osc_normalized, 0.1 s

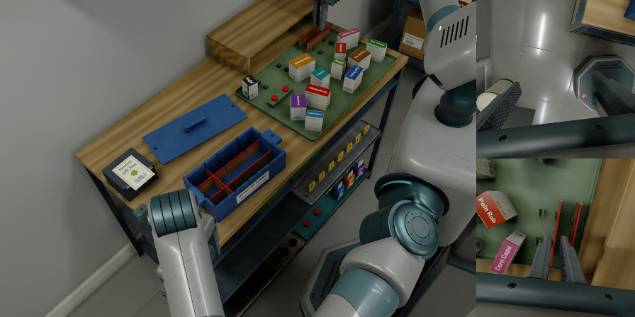R 554 -662 95, 0 0 -100, 97 -26 0, 16. L 391 448 272, 0 0 -100, 9 -100 0, 128. Base. Camera 116 669 1087, 34 -51 -79, -88 -47 -8

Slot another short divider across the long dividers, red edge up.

[0.001, 0.000, -0.054, 0.000, 0.000, 0.000, 0.75, 0.000, 0.000, 0.000, 0.000, 0.000, 0.000, -1.00, 0.000, 0.000, 0.000]
